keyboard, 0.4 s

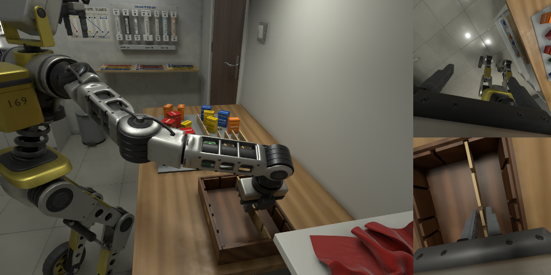R 142 463 472, -7 94 34, 98 0 21, 17. L -569 96 1117, 0 100 0, 83 0 -55, 110. Base. Camera 507, 2 47 88, 100 -4 0

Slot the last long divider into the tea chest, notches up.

R> r24
